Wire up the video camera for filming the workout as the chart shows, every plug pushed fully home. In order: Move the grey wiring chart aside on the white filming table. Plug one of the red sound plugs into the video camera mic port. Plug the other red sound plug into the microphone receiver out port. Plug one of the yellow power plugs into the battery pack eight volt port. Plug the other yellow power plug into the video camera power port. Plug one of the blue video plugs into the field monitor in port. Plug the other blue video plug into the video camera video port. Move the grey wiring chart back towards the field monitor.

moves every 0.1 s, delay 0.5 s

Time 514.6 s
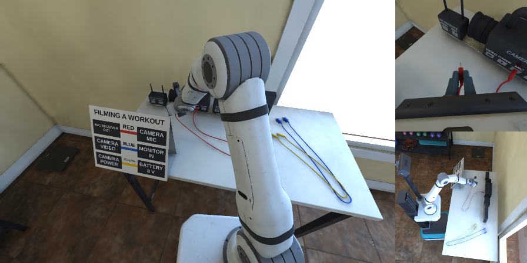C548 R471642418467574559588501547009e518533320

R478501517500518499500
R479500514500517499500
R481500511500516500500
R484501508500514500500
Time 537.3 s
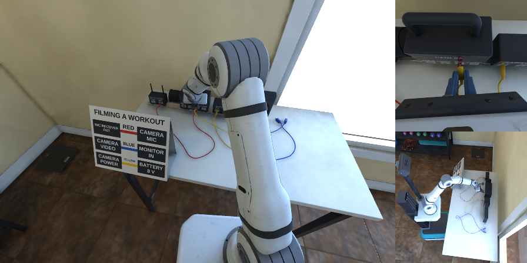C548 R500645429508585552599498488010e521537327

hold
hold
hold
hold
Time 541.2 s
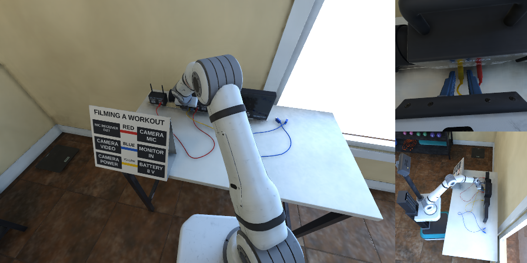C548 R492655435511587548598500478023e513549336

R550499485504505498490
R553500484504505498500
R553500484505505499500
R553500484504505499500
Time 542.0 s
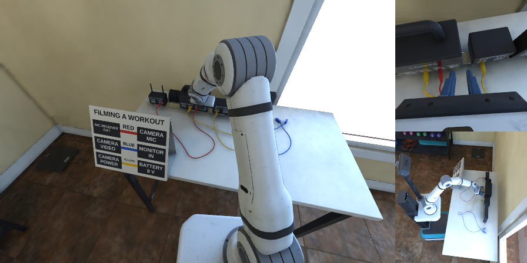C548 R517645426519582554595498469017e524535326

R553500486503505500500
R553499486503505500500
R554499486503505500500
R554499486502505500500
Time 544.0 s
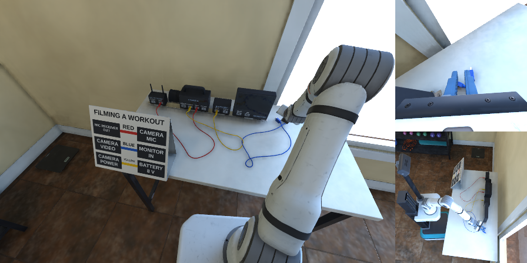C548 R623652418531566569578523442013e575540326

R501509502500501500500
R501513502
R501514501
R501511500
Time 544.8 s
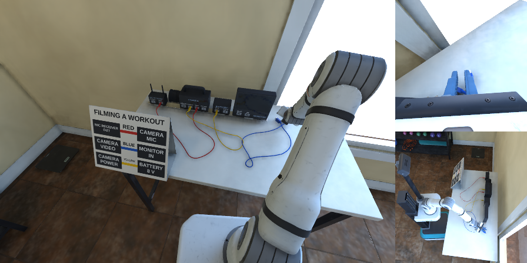C548 R625656420532565569577524442013e577544329

R506504495
R506505495
R506506495
R505507496
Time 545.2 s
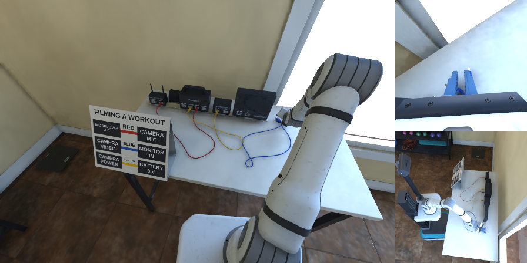C548 R626658420532564570578524442013e579545330

R504507497
R503507498
R504503497
R503499496
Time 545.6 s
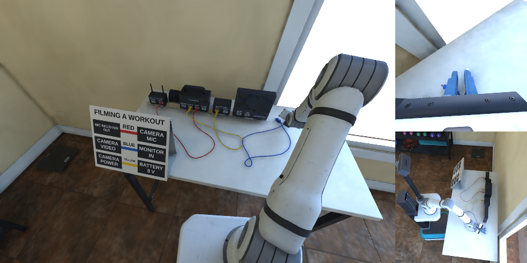C548 R628658418532564570578525442013e580545329

R502496498
R501493499498500497518
R499492498494500491500
R497492497491500488500
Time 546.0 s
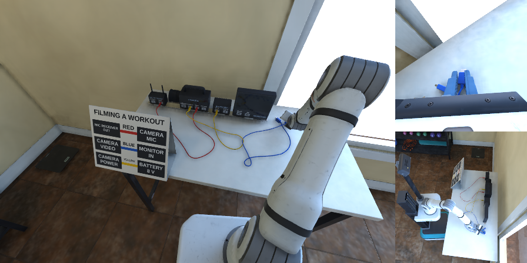C548 R630660416532565570577525442013e582546328

R497493497490500487500
R498495497492500490500
R499498498495500495500
hold
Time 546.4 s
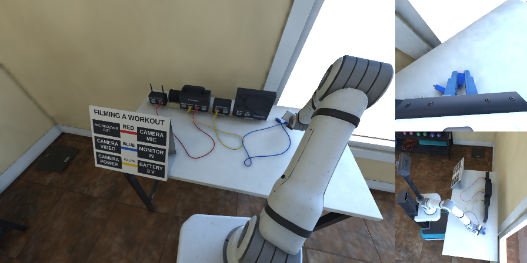C548 R631659415533565569578523442013e582545328

hold
hold
R498497504501494498482
R497494509501488496500
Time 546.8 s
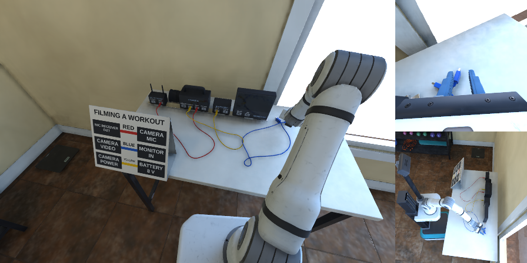C548 R630656414544567560580502440031e576543328

R496494510501485495500
R494496509500485496500
R493498508500484496500
R494498507500484496500
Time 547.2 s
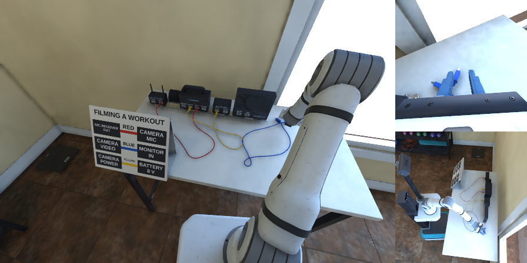C548 R630656414545567559580500440031e576543328

R494499506500483496500
R493499506500482496500
R493500505500482496500
R494501503499482495500
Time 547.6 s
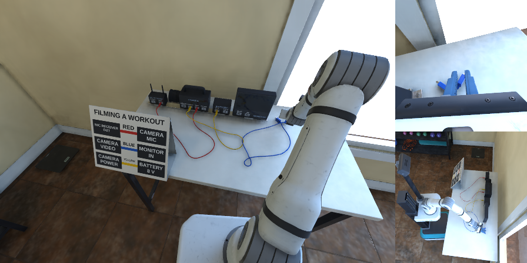C548 R628654418536564568590495457013e578543327

R494501502499482495500
R494500502499482496500
R495500500499483496500
R495499499499483495500
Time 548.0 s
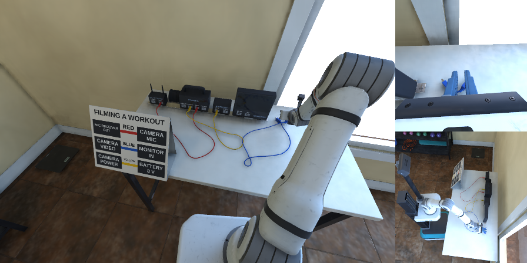C548 R626653421522562575598489481013e581544327

R495500498499484496500
R497500498499486496500
R498500498499489497500
R498499498499492498500
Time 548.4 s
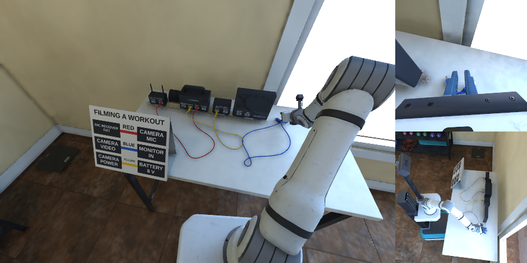C548 R623654422505562578598483507013e585546326

hold
hold
hold
R497505503500496500500
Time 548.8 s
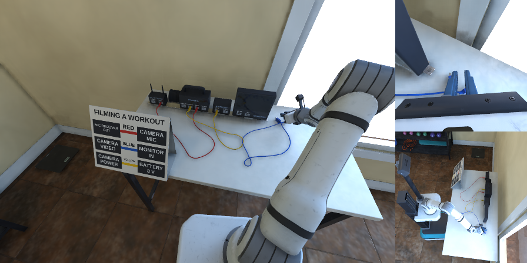C548 R621654421491564576592477530013e587547326

R496510506500493500500
R497513505
R499512501
R498507499
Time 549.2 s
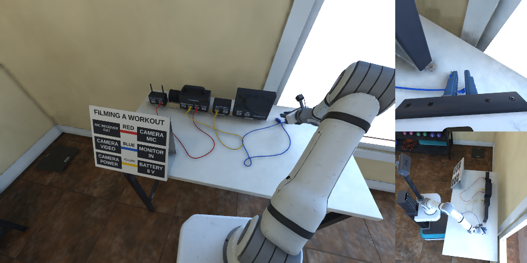C548 R621654421487565575590475537013e588548326

R498505499
R496505498
R493505496
R492505496
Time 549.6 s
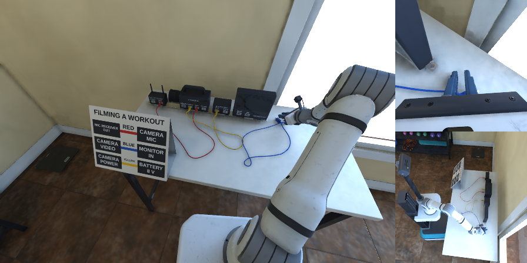C548 R619657422482565574587475542013e590551328

R493506496
R493507496
R493508497
R494509497
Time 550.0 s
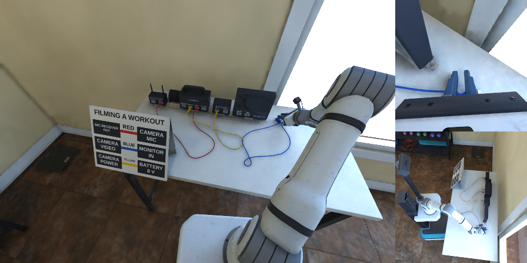C548 R619658423483564575587475542012e590551328

R496509498499499499500
R496506499
R495502498
R496499498
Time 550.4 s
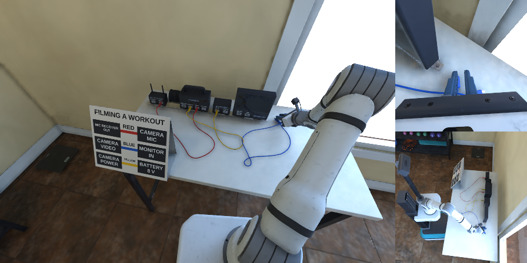C548 R616658421482564575587475542013e589550328

R498495499499501501518
R500492499497500506500
R501491498494500512500
R503492497493500515500
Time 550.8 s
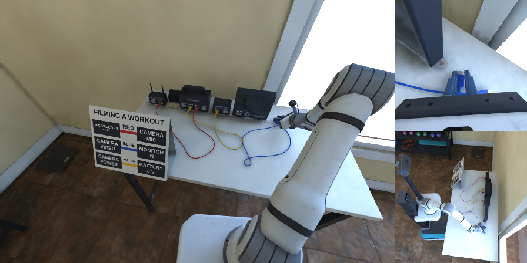C548 R614660420482564574587475543013e588550328

R502493496493500514500
R501496497495500508500
R500498499
hold
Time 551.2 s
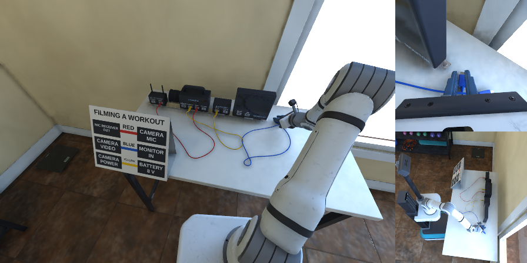C548 R613659419480565573588479543018e588549328

hold
R505498504502508500482
R509496508504516500500
R510496508504518500500
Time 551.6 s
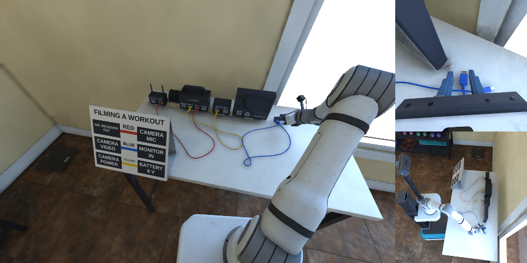C548 R613656418468567567590499544031e590550327

R511497506503519500500
R512498504502519501500
R511497503502519501500
R511498501501519501500
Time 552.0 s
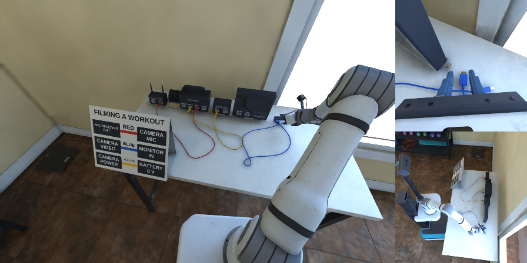C548 R614656418471566569592499540028e590550326

R511500499501519502500
R511500498501519502500
R510500498501519503500
R509500497501519503500
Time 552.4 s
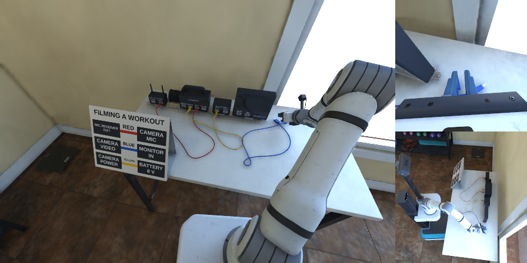C548 R619654421491563577599499513013e587547326

R509500496501519504500
R508500495501519505500
R507499495501519505500
R505499496502518505500
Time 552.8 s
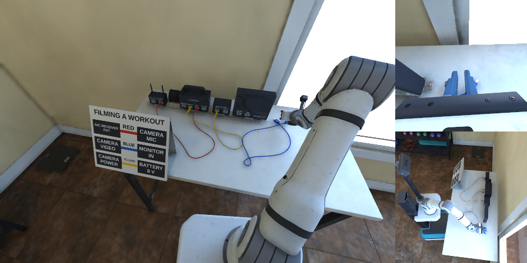C548 R624654421511562578599501485013e583545327

R504499496502518505500
R503499496503518506500
R500499497503518506500
R498499497502516506500
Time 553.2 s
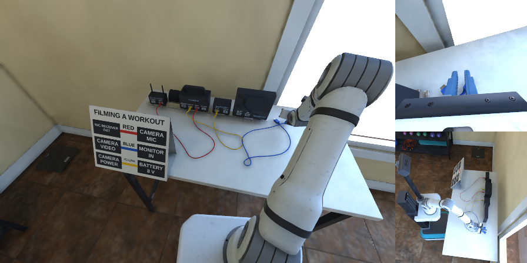C548 R627654420529562573590507458013e580544328

R496499497502514506500
R497499497502512504500
R498500498502509503500
R498500500501505502500
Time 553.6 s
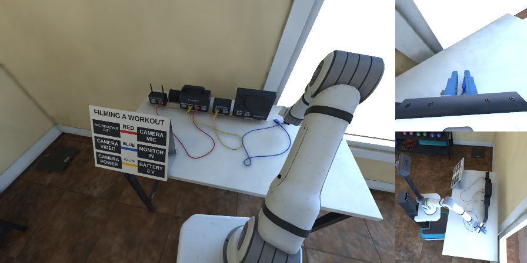C548 R629654418543563565575516436013e576543329

hold
hold
hold
R501502503500499500500
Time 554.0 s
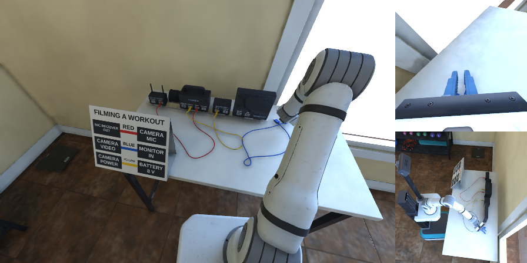C548 R628654417551564557558524422013e572543330

R502505506
R502506508500499500500
R502506507
R501509505500499500500
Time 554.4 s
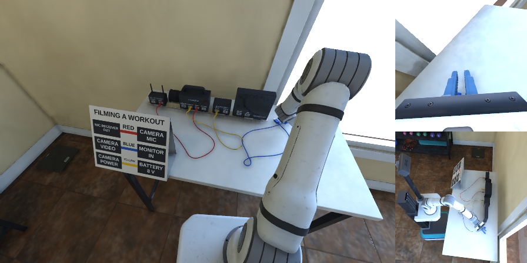C548 R627654417552565556554525420013e572543330

R500511502
R501508499
R502506497
R504505496
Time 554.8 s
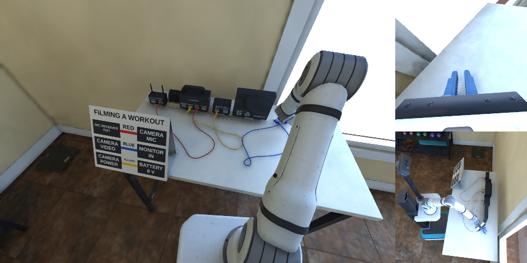C548 R628656419551565556555525421013e572545332

R505505494
R505506494
R505506493
R505507493
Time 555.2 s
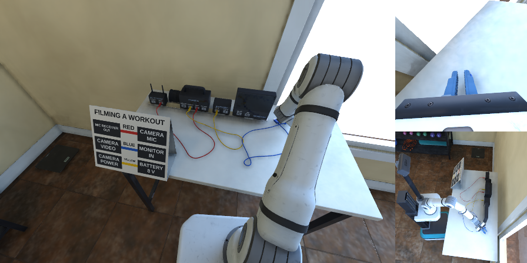C548 R629658420551564557556525421012e574547334

R505508494
R504509496
R503508497
R503504497
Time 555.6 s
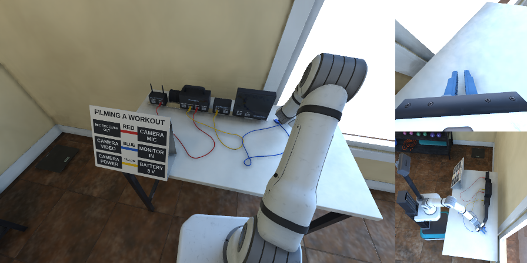C548 R630658418551564557556525421013e574546333

R502502495
R502499497
R501495499499500499518
R500492499494500496500
